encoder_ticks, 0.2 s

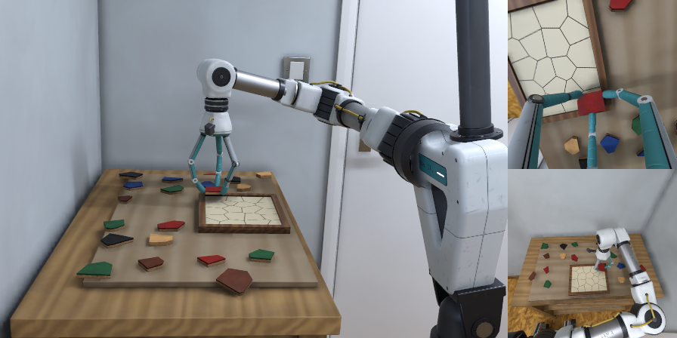R joints 125 83 -101 97 -86 103 -122, 476 -470 56, 0 0 -100, 72 -69 0, 46, tips 0 -29 199, 25 15 199, -26 15 199. Torso joints 216. Base. Camera 546 935 476, -12 -96 -25, -99 11 4
3469,2991,896,3149,1071,3220,655,46,0,-29,199,25,15,199,-26,15,199,216,0,0,2048

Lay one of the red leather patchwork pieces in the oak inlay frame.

3465,2992,895,3149,1071,3216,650,31,0,-24,198,20,11,198,-20,11,198,216,0,0,2048
